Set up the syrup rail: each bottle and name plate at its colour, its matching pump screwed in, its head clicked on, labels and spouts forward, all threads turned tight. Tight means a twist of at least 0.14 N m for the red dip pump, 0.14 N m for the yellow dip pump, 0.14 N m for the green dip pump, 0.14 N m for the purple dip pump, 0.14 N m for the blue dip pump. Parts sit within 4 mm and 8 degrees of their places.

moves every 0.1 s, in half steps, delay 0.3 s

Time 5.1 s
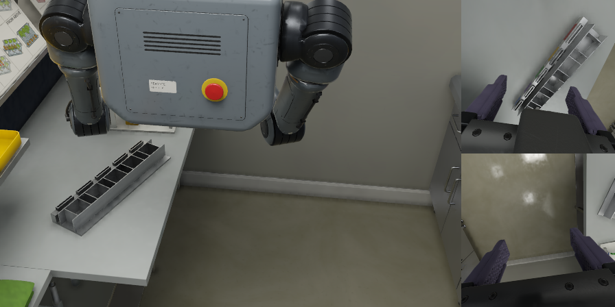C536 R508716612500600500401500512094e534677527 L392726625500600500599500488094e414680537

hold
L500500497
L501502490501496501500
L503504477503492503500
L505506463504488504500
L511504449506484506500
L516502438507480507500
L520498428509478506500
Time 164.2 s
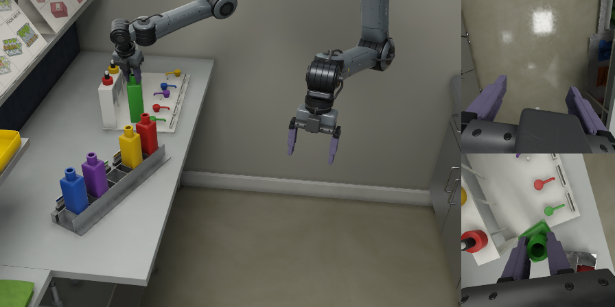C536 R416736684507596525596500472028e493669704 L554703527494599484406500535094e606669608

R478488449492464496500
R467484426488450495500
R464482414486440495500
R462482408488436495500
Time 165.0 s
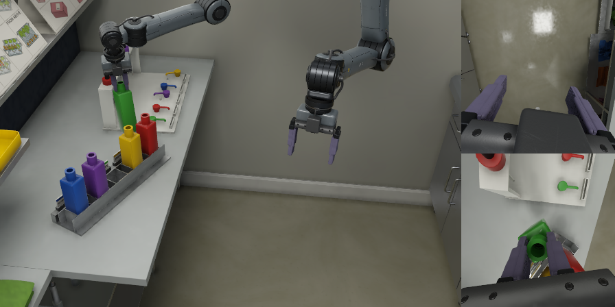C536 R407732662501599517596494527028e487669694 L554703527494598484406500535094e607669608

R464480410492436502500
R468480410492436502500
R474482411492434504500
R484486413494434506500
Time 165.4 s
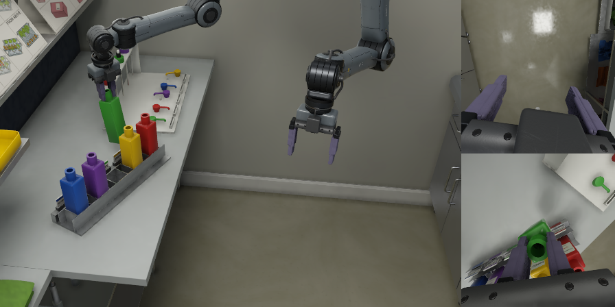C536 R399729641495599509571497570028e480668684 L554703527494598484406500535094e607669608

R494488416496436508500
R508488416496436510500
R522490417498436510500
R538500422500436510500e504500490
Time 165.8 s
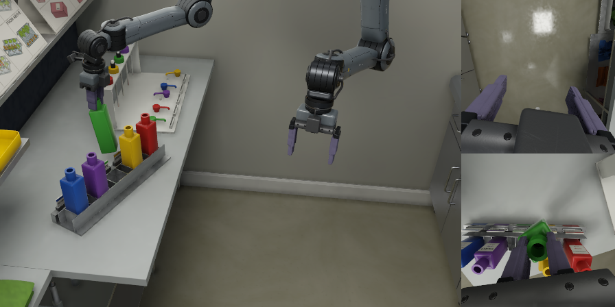C536 R394726622489599500528503596028e473665676 L554703527494598484406500535094e607669608

R547504428500436510500
R549514442499438512500
R538520458499442512500
R521522477502456510500
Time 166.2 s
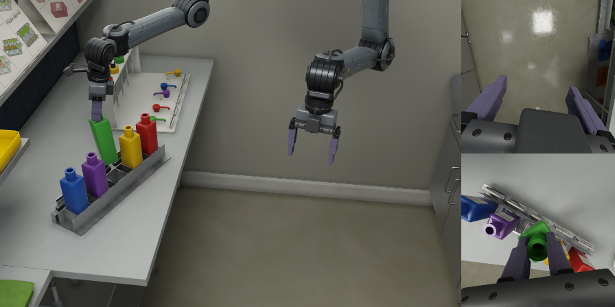C536 R400726604483598492479504598028e471663673 L554703527494599484406500535094e607669608

R508516490502474506500
R502506498500488502500
hold
hold
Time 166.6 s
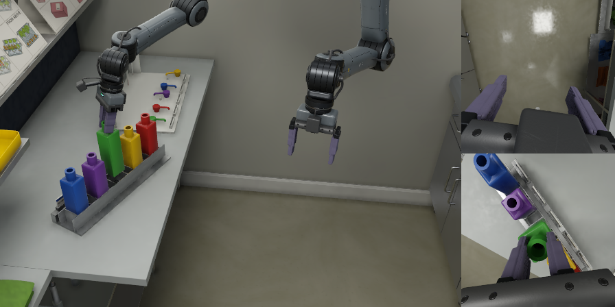C536 R407731596479597485443500582028e469663676 L554703527494599484406500535094e607669608

hold
hold
R498496500
hold
hold
R498496500
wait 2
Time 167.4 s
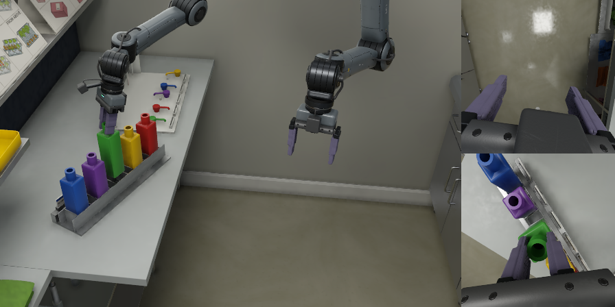C536 R407731596479597485441500581028e469663676 L554703527494599484406500535094e607669608

R502510502500494502500
R504526502502490504500
R504540504
R500546498500498500500
R504558504
R506500502500500500500
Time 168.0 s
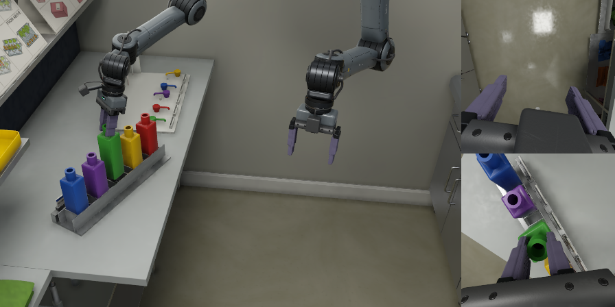C536 R408735597478596484438499578028e468663677 L554703527494599484406500535094e607669608

hold
hold
hold
R498494500
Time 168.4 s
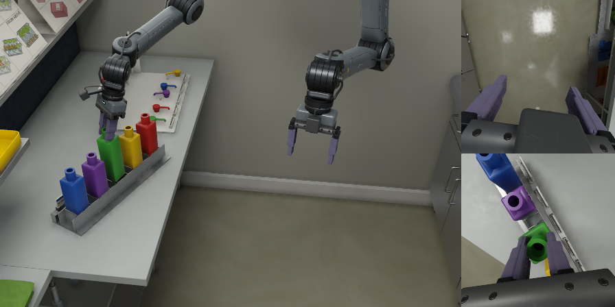C536 R407736595477596485437497578028e466662677 L554703527494599484406500535094e606669608

hold
R500488502
R504476504500500498500
R504472506
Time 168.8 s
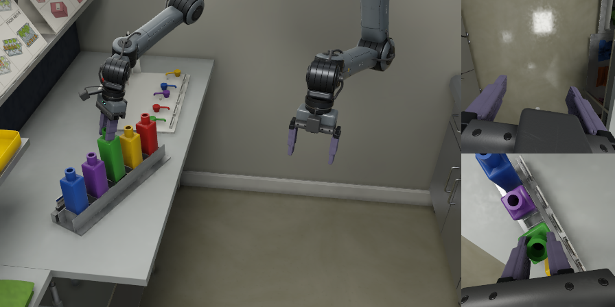C536 R407736595478596484437498578028e466662676 L554703527494599484406500535094e607669608

R502476504
R500486502
hold
R500496500
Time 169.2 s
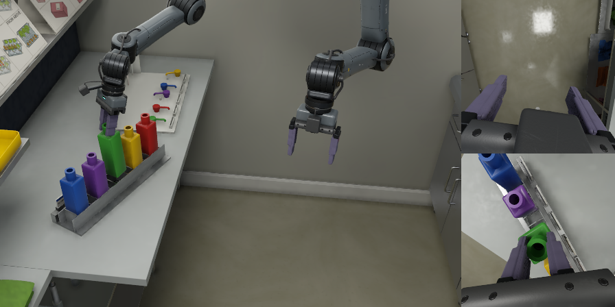C536 R408732596479596484437499578028e467663677 L554703527494599484406500535094e606669608

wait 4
R500496496
hold
hold
hold
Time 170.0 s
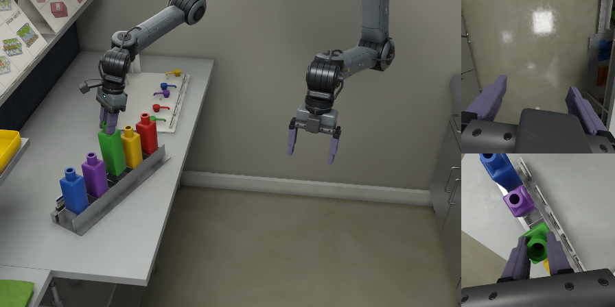C536 R408731597478596484437499578028e468663678 L554703527494599484406500535094e607669608

R500500502496504504500
R500504504492508508500
R502520506
R500534502
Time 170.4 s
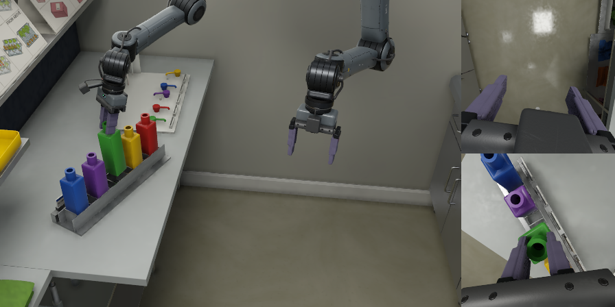C536 R408731596478596484438499578028e468663677 L554703527494599484406500535094e607669608

R498544498
R500548500
R502544502
R500534500e503498488
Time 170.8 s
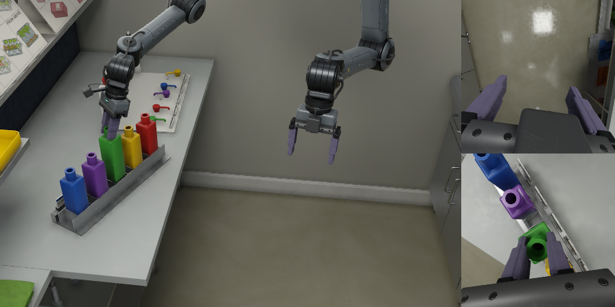C536 R408737596475595481440500580028e467663681 L554703527494599484406500535094e606669608

R500524500
R500516500
hold
hold
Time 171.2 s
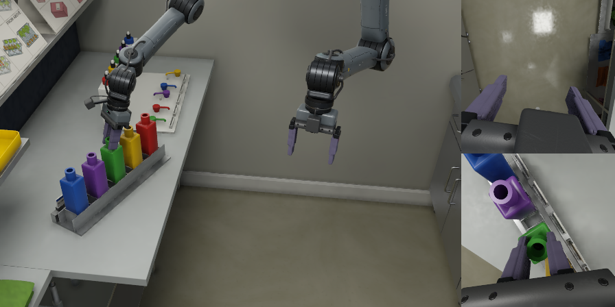C536 R408747597475595482440499580028e466662678 L554703527494598484406500535094e607669608

R502504502
hold
R502508500500500502520
hold
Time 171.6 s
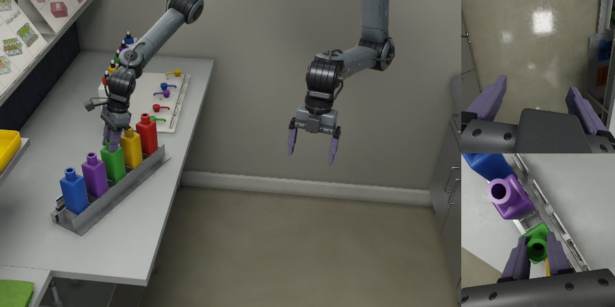C536 R408748597475595482440499580028e466662677 L554703527494599484406500535094e606668608

hold
R502508502500500500500
hold
hold
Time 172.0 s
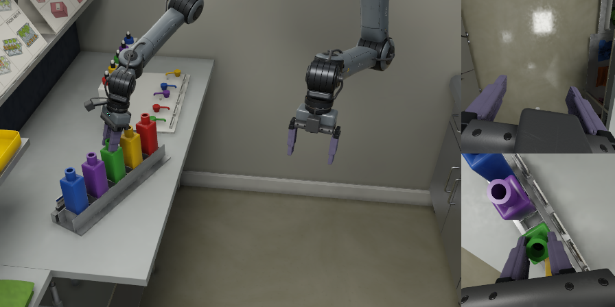C536 R407748596474595481440500580037e466662677 L554703527494599484406500535094e606668608

R504504502
R504482502
R502460500500502500500
R498452504498512496500
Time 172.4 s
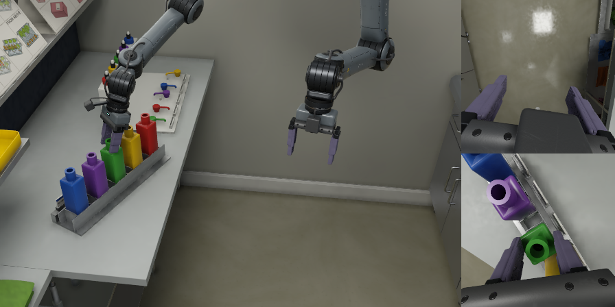C536 R407748597475595481440500580048e466662677 L554703527494599484406500535094e606668608

R497458516494526492510
R494468542493542488500
R489476570493556484500e549520516
R482484589493558484500
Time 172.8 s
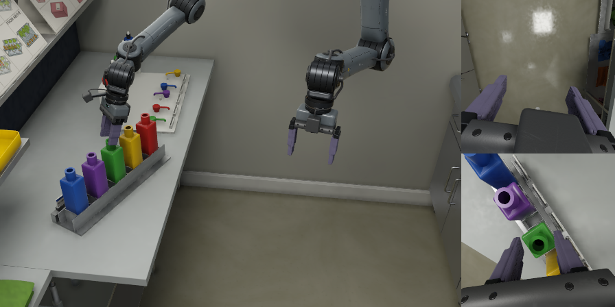C536 R407740597475595482445502584048e467663679 L554703527494599484406500535094e606669608

R481490601493556484500
R479492607495556486500
R479492605495558486500
R479490603495558486500
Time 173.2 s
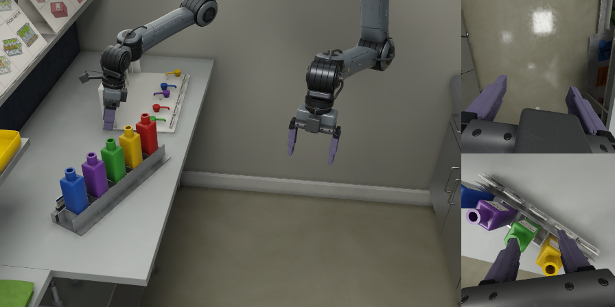C536 R405735613480597485483512598058e477667683 L554703527494599484406500535094e606668608

R479490603497560486500
R479490603499560486500
R479492603499560486500
R479492601499560488500
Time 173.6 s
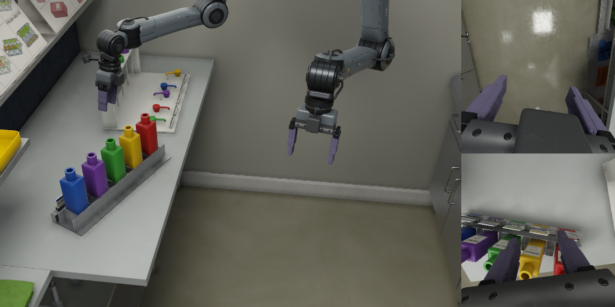C536 R400732637485598488529516595058e486669685 L554703527494599484406500535094e606668608

R479492603500560490500
R479492603500560490500
R477490603500560490500
R477490603502558490500
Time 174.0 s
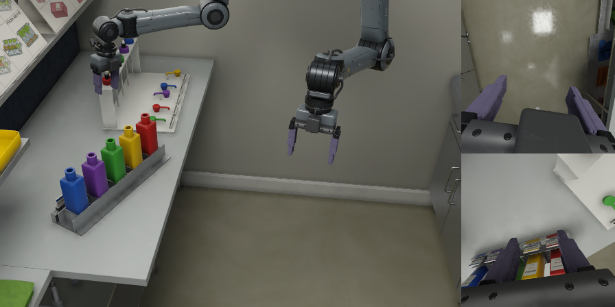C536 R396731660490599492569512571058e488669683 L554703527494599484406500535094e606668608

R479492601504558490500
R482498589504558492500
R487508571504558492500
R494516544504546494500
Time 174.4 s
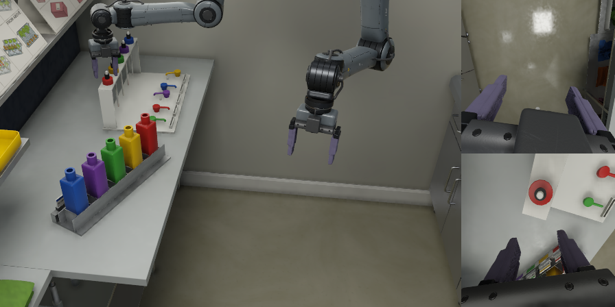C536 R391729683496600496594505533058e484669684 L554703527494599484406500535094e606668608

R497518518504530496500
R500512504502514498500
hold
R500500500
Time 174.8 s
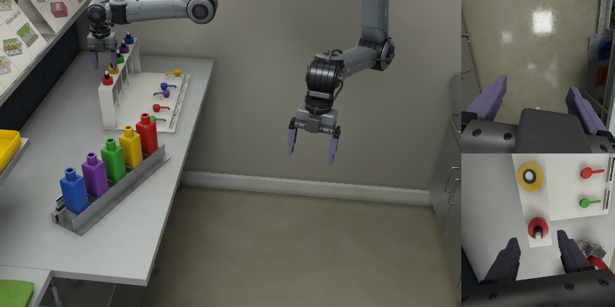C536 R389731696500600499600500495058e479667689 L554703527494599484406500535094e606668608

hold
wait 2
R500520500
R500540498500498502500
R502550498
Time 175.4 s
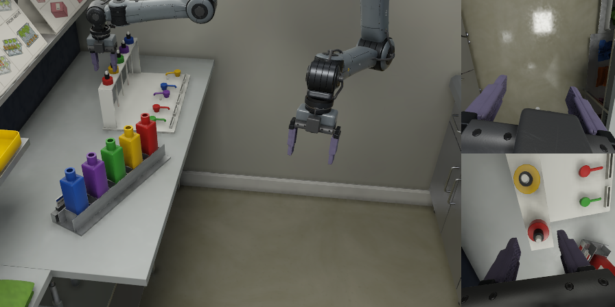C536 R389732696501600500600499492058e478667690 L554703527494599484406500535094e606668608

R502548500e492498496
R500536500
R498522498
R498510502
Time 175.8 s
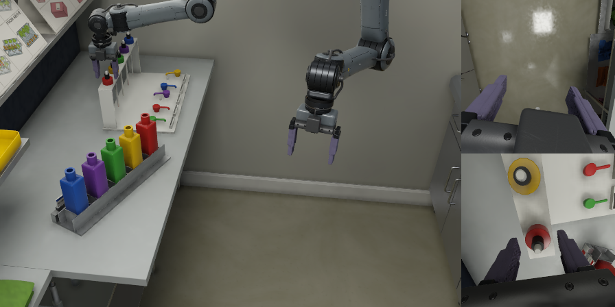C536 R389741696500600500600500492058e478667690 L554703527494599484406500535094e606668608

hold
hold
R500500500500500500460
R500500500500500500460
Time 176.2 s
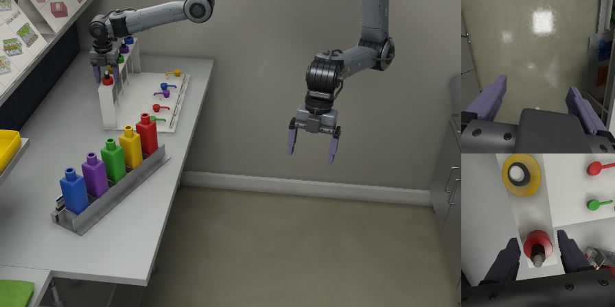C536 R389745696500600500600500492058e476666689 L554703527494599484406500535094e606668608

R500500500500500500460
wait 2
R500500500500500500460
R500500500500500500490
R500500500500500500490
R500500500500500500490
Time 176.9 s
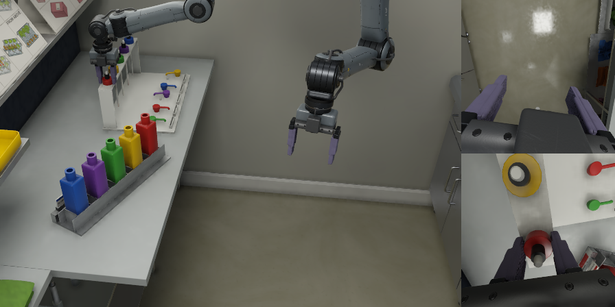C536 R389745696500600500600500492040e476666689 L554703527494599484406500535094e606668608

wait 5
R500468500500490500500
R500434500500480500500
R502412500502474502500
R508402498502470506500
R518404499501470514500
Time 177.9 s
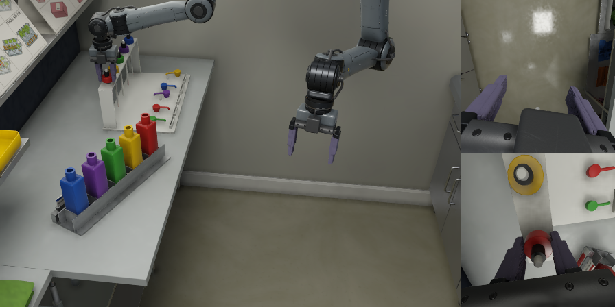C536 R389740696499600500600501498040e477667690 L554703527494599484406500535094e606668608

R526412499503472520500
R532422497505474518500
R530432495505476514500
R522448493504482510500
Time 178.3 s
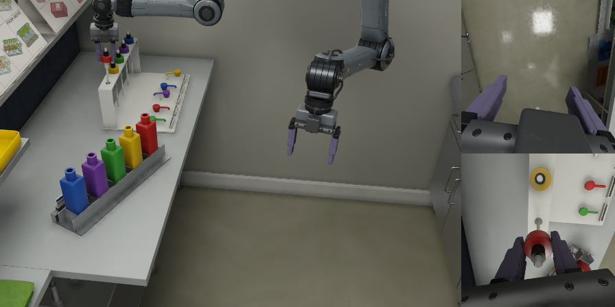C536 R391719696491600501598509519040e484669688 L554703527494599484406500535094e606668608

R523464485502484504500
R534476458504480500500
R549484430506474498500
R560490417506470498500e554502506
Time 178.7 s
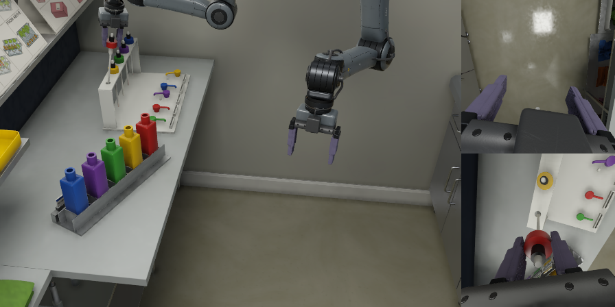C536 R397706695481598502592518535040e495670685 L554703527494599484406500535094e606668608

R562490413504468498500e552500508
R562490411504468498500
R562490409506466498500
R562492411506466498500
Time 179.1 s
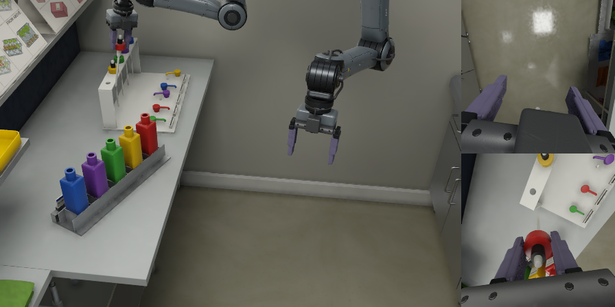C536 R408702679481598502583515554040e504671685 L554703527494599484406500535094e607668608

R562492411504468498500
R562492409504468498500
R562492411506468498500
R556494416506470500500
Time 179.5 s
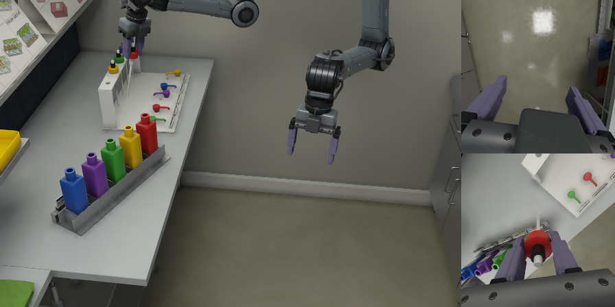C536 R422700660481598502567511574040e512670689 L554703527494599484406500535094e607668608

R550496424504472498500
R537502446502480498500
R521508469500488498500
R509506488
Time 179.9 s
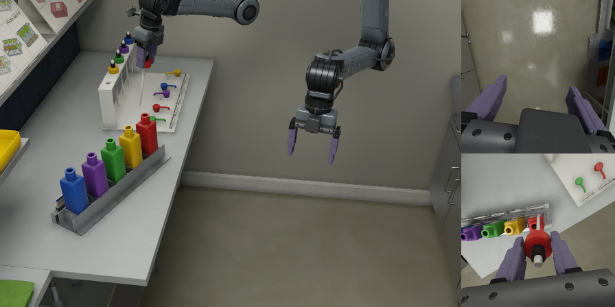C536 R435698641480598502548507588040e512670694 L554703527494599484406500535094e607668608

R502502496500498500500
hold
hold
hold
